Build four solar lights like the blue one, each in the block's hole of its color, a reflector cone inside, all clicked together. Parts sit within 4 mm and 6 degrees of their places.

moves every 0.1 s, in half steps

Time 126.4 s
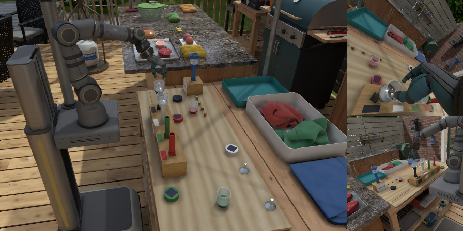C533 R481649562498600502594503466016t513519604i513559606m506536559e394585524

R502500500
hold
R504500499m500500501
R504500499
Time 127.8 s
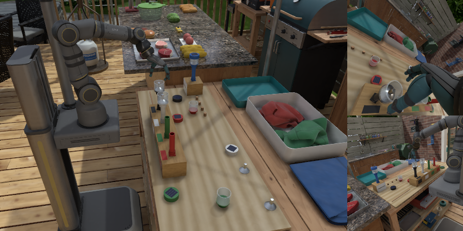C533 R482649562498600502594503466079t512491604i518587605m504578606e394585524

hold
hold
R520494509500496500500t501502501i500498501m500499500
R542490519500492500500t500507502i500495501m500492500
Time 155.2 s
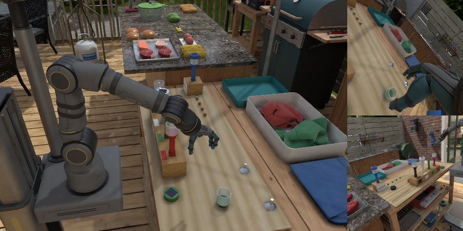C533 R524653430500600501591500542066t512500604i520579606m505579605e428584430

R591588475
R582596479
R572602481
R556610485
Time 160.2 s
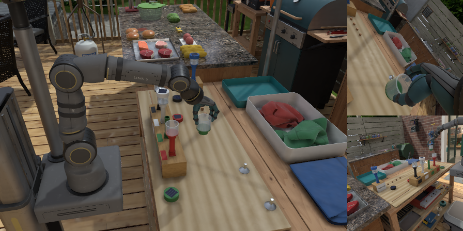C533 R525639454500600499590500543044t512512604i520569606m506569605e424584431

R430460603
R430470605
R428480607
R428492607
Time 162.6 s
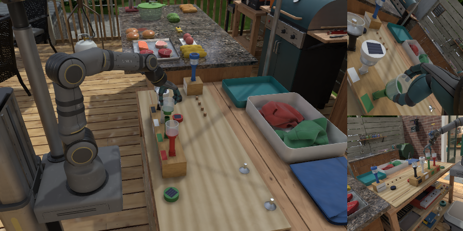C533 R494652504490599495590512543044t512512604i520569606m506569605e422584435

R520538507488500525500
R506518501
R497508496497500507500
R493502493
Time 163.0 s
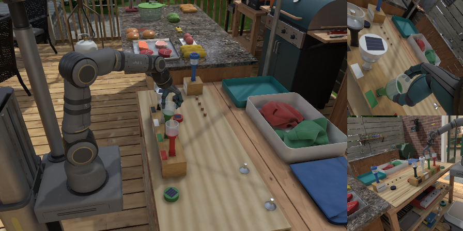C533 R495656504481598491588521542044t512512604i520569606m506569605e430585439

R490500492502500500500
R488500492506500489500
R486500490510500478500
R486504492513500471500
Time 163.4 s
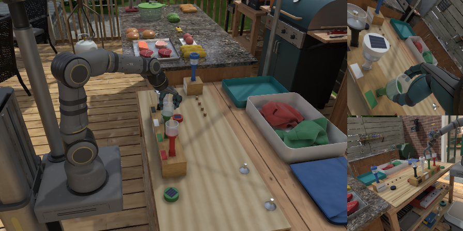C533 R493656503487599494589514542044t512512604i520569606m506569605e425584437

R491508494513500473500
R495514497509500482500
R500516498
R502520500
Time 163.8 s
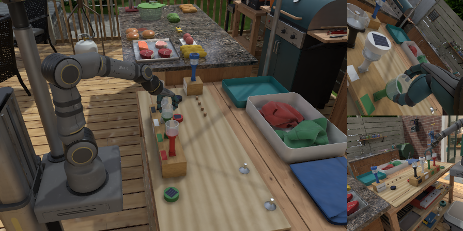C533 R492658503500600500590500543044t512512604i520569606m506569605e420584435

R502522500
R500524498500500500500
R500528498
hold
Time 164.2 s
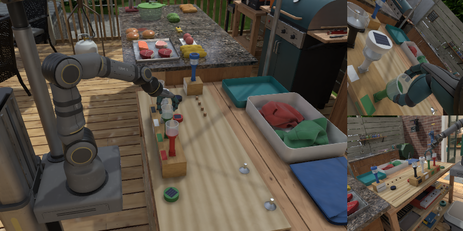C533 R492660503501600501590499543044t512512604i520568605m506568605e420584435

R502526498
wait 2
Rm499481495
R499520496t503530493i499486498m499486497
R499510496t501510499i500495500m500495500
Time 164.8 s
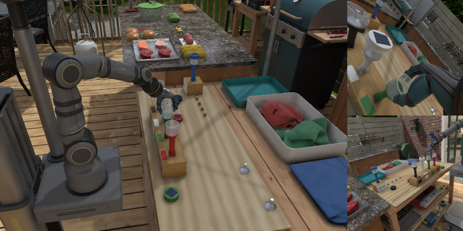C533 R492660503501600501590498543044t511512604i520568605m505568604e420584435

R501498496t500499500i500501500m501500500
R502494498t500499500i500501500m501501500
R502488498t500499500i500502500m500502500
R500466498t500499500i500502500m500502500
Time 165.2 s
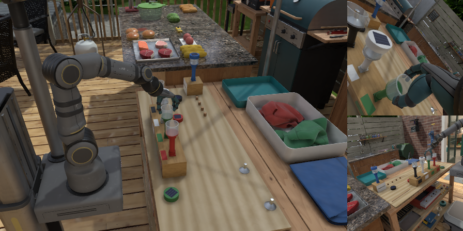C533 R492659503500600500590500543049t511509604i520570605m506570605e420584435

R500444498t500495499i500506500m500505500
R500450500t501489499i500510500m500511500
Rt501491500i500508500m500509500
Rt501495501i499503500m500505501
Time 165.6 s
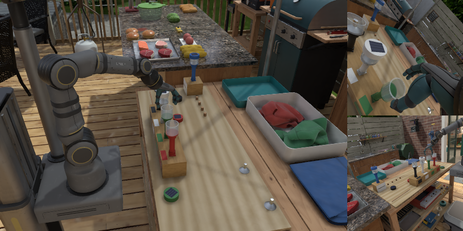C533 R491652503500600500590500543066t512501604i521579605m506579605e417584433

Rt501500501m500499501
Rm500498500
Ri500499500
Rt500499500i499501500m499495499
Rt500496500i497505500m499481493
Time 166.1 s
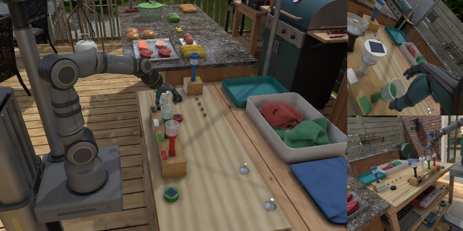C533 R491651503500600500590500543065t513500605i520578605m505577605e418584433

Rt500492499i495509499m499463475
Rt500491499i494509499m500465462
Rt500493499m501478468
hold
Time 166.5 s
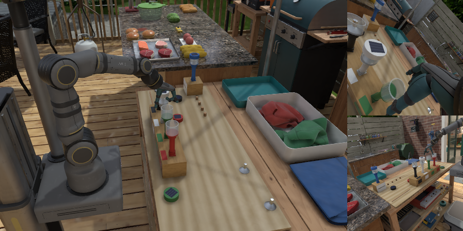C533 R491652503500600500590500543060t513490603i513588604m505537568e418584433

Rm500498494
Rm500500495
R506498497t500502501i500497501m500500496
R526494489500506500500t500508501i500492501
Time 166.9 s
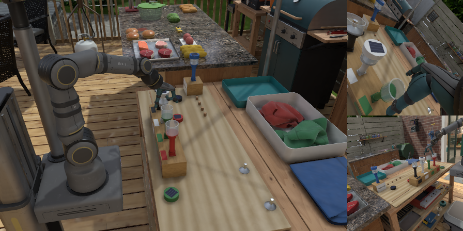C533 R491651503500600500590500543060t513490603i513587605m505537563e418584433

R553488478500512500500t500511501i500488501
R585492464500516500500t500512501i500489500
R608498456500518500500i500491499
R623508449500518500500t500506499i500490499
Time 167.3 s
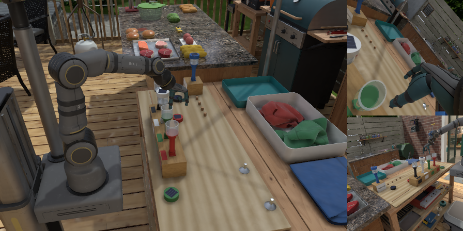C533 R504650498500600500594501535040t513503606i513573606m505537562e424584435

R627514448500518500500t500503498i500489500
R627520448502518498500t500507499i500489500
R627524448502518498500t500510500i500495500
R625532448500518498500t500511500i500495500
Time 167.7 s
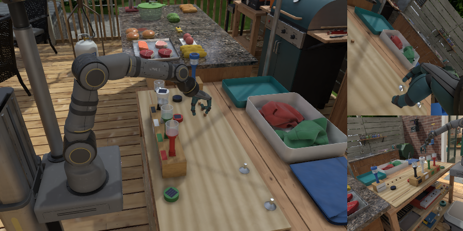C533 R529654488500600500597500523025t513511605i513561605m505537562e438586439

R623536449500518500500t500507500i500499500
R621544451500518500500t501507499i501490498m500500499
R619550450500518498500t500501500i500499500m500500501
R613560453500518498500t500502500i500499500m500500501
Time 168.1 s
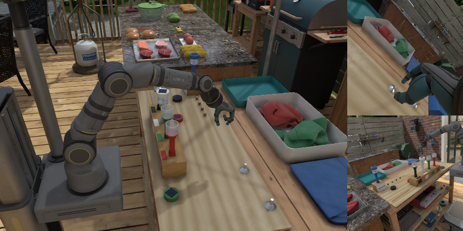C533 R548661480499600500599501513016t513518604i514555604m505537562e455594441

R608568456500518498500t501515497i501488497m500500499
R600580459502518498500t499501500i499502500m500501500
R591592463502518498500t500508498i500494498m500500499
R574606470502518498500t499495501i499508502m500500501
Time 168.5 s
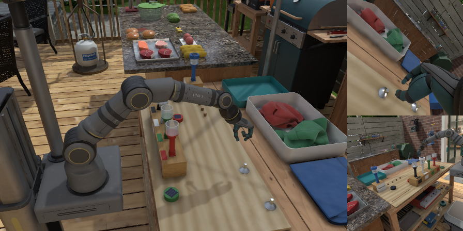C533 R567674472499600500600501502010t513523604i513554604m505537562e469606443

R555614480500518498500
R533606490500514498500
R515588495500510498500
R504554499
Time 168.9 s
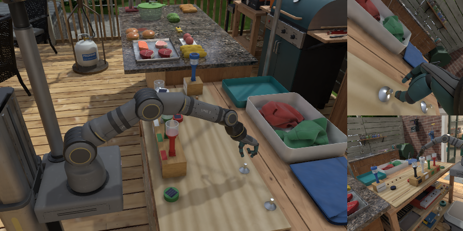C533 R574695469500600500600500492015t512521604i513558605m505537563e477619447

hold
hold
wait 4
R498498500
hold
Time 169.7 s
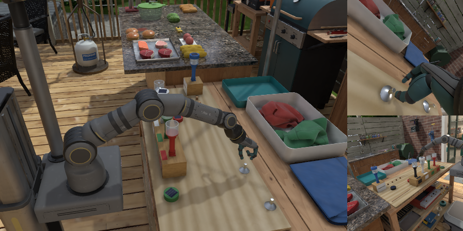C533 R574696470500600500600500492015t512520604i513558605m505537563e478620448

hold
hold
R500524498500502500500t500503500i500497500
R502546498t500505500i500495500
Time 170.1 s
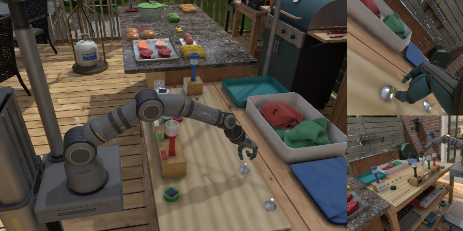C533 R574697470500600500600500492014t512521604i513558606m505537563e478621448

R502550498i500494500
R501536496t500504500i500494500
R500518498t500503500i500494500
Rt500503500i500494500
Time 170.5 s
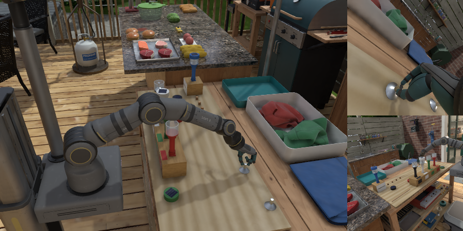C533 R574705469500600500600500491005t513526604i513550606m505537563e479624449

Rt500504500i501494500
Rt500502500i501495500
Rt501503499i501495498m500500499
Rt501507497i502491496m500500497
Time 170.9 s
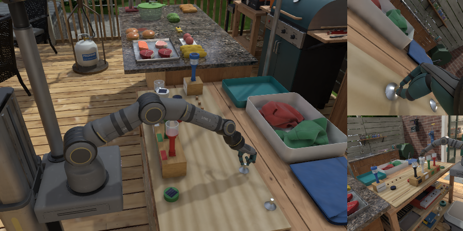C533 R574705470500600500600500491003t513526605i514547606m505537562e479624449

Rt501511496i502489495
R500500498i501490496m500500497
Rt501511497m500500497
hold
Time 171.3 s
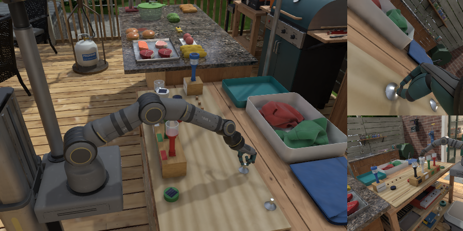C533 R574705469500600500600500491002t512527604i514547605m505537558e479624449

Rm500500497
R500484500
R498458500
R492426501m500500498
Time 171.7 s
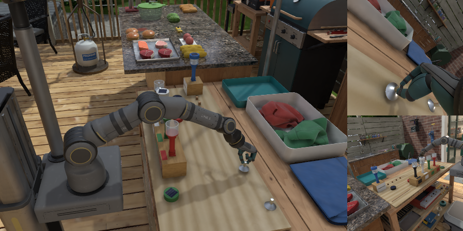C533 R574701470500600500600500491002t512527604i513547605m505537556e479623449

R483398505
R468382512
R453378519t502511497m500500498
R437384524
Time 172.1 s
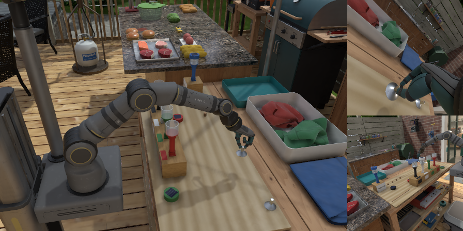C533 R568681472501600500600499491002t513527604i513547605m505537554e472611448

R426390530500500502500
R415400534
R407408538
R401416539
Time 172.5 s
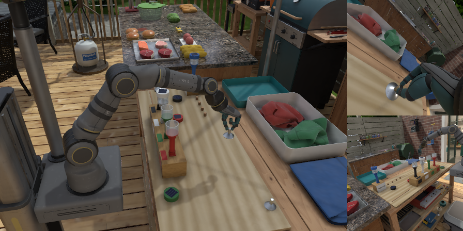C533 R555665478500600500600500491002t513527604i513547605m505537553e458598447

R396424542
R392430542
R390436545
R388440545
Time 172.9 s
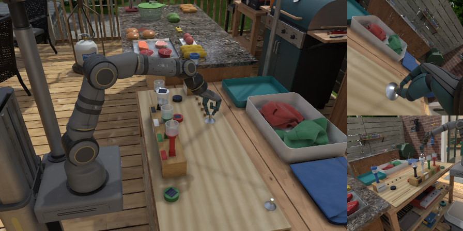C533 R533650486500600500600500491002t513527604i513547605m505537553e443589445

R387446547
R383450548
R381456549
R381462549
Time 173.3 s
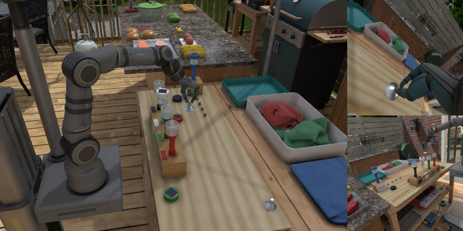C533 R515643494500600500600500491002t513527604i513547605m505537553e431585440

R381468549
R394482544
R419502533
R449514522
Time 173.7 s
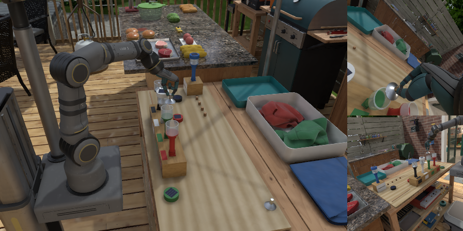C533 R496639502500600500600500491002t513527604i513547605m505537553e425584437

R477512510
hold
hold
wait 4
R504500497
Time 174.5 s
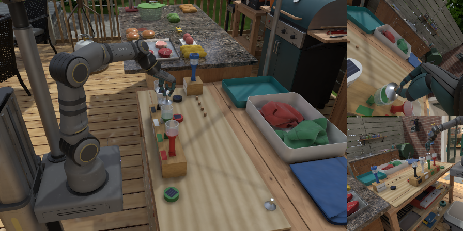C533 R493641503500600500600500491002t513527604i513547605m505537553e424584437

hold
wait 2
R504516497503500516500
R508530497504500530500
R511534496504500534500
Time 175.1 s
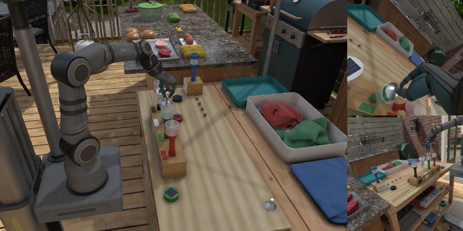C533 R493643503492600501599508491002t513527604i513547605m505537553e426584438

R513528495503500526500
R509518496502500512500
R506512497499500496500
R496510499499500482500
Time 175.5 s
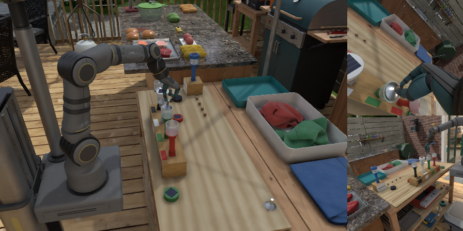C533 R494647503481598502598519491002t513527604i513547605m505537553e429585440

R488512500497500472500
R486524501499500472500
R490538500498498480500
R496540499500498488500
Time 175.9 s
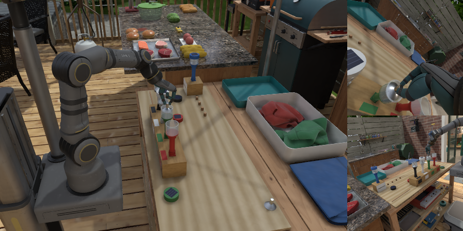C533 R492651503498600501600503491002t513527604i513547605m505537553e426584438

R500532498499500496500
R500522498
R502516500
R502510500
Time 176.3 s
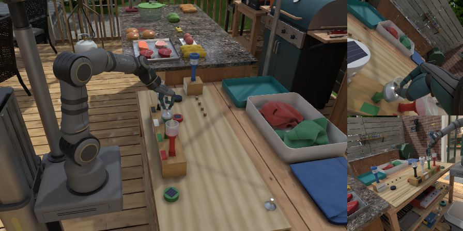C533 R492656503499600500600501491002t513527604i513547605m505537553e426584439

hold
hold
hold
R502496498t502506499i501495499
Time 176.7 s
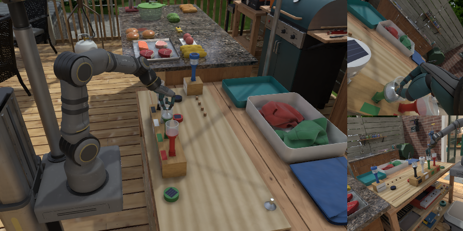C533 R492657503499600500600501491002t513527604i513547605m505537553e426584439

R502494498t500499500i500499500
R502490498i500501500
R502484498t500498500i500501500
R509470492t500498500i500502500
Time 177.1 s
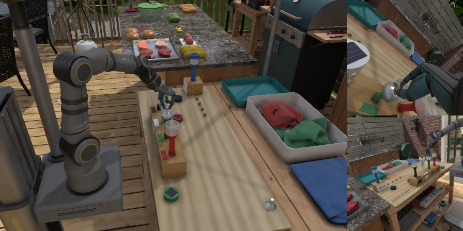C533 R492656503499600500600501491005t513525604i513548606m505537553e426584439

R521458482t500498500i500503500
R551464458t500492500i499511499m500500502
R579478432t500494500m500499506
R600494416t500496500
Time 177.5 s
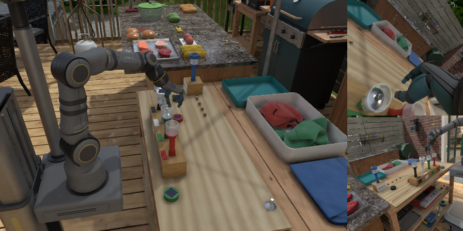C533 R500650497499600500600501491014t513520604i513556605m505537555e425584437

R606500411m500500503
R605506409m500500502
R605510409500500498500m500500502
R605514409m500500502
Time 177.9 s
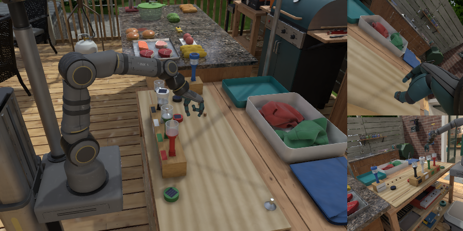C533 R521651479499600500600501491017t513519604i512560605m505536560e430585437

R606516411m500500502
R606518411m500500502
R606520411
R604524412m500501501
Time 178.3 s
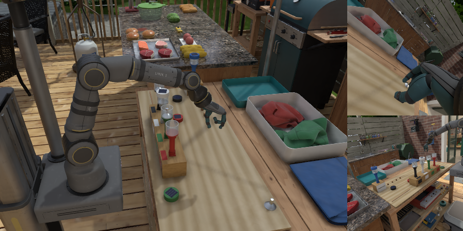C533 R539654463499600500600501491017t513519604i512560605m505536562e440587439

R604528412
R602532414
R602536414
R600540414
